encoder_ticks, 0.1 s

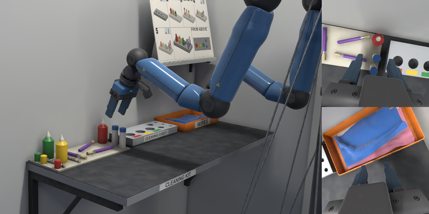R joints 4 1 113 3 -88 9, 528 -240 108, 45 1 -89, -19 -98 -11, 40. L joints 8 14 103 2 -92 -5, 596 274 137, 42 1 -91, 3 -100 0, 57. Torso joints 687. Base. Camera -567 1476 517, 61 -77 -21, -78 -63 5
2098,2063,3338,2078,1043,2147,40,2133,2212,3216,2076,996,1991,57,687,0,0,2048

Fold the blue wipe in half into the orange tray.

2121,2082,3313,2086,1040,2227,37,2133,2212,3216,2076,996,1991,57,687,0,0,2048
